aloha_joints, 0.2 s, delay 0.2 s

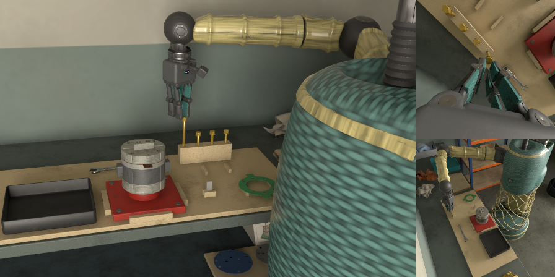R joints 103 47 83 100 99 91 -131, 768 -225 164, 1 0 -100, -5 100 0, 12. Torso joints 553. Base. Camera -247 658 642, 66 -65 -38, -69 -72 3
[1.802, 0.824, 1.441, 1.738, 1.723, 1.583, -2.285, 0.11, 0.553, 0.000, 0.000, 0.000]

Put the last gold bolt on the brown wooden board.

[1.799, 0.825, 1.438, 1.740, 1.721, 1.578, -2.284, 0.06, 0.553, 0.000, 0.000, 0.000]
